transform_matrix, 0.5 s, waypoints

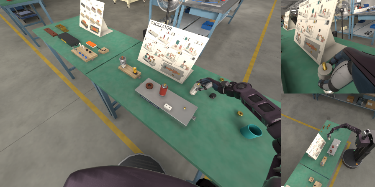R 591 -245 911, 0 74 -67, 100 1 0, 20, tips 12 17 104, 12 61 105, 5 37 58, -8 34 52, -17 33 47. Base. Head 11 54. Camera 124 11 1398, 58 11 -81, 19 -98 0
matrix: -0.003 1.000 -0.004 0.591 0.671 0.005 0.741 -0.245 0.741 0.000 -0.671 0.911; gripper: 0.020; thumb: 0.012 0.017 0.104; index: 0.012 0.061 0.105; middle: 0.005 0.037 0.058; ring: -0.008 0.034 0.052; little: -0.017 0.033 0.047
base: 0.000 0.000 0.000
head: 0.190 0.937

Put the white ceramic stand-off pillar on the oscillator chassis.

matrix: 0.001 1.000 0.004 0.540 0.673 -0.003 0.740 -0.222 0.740 0.002 -0.673 0.971; gripper: 0.005; thumb: 0.015 0.035 0.100; index: 0.015 0.044 0.100; middle: 0.005 0.037 0.055; ring: -0.008 0.034 0.049; little: -0.018 0.033 0.044
base: 0.000 0.000 -0.001
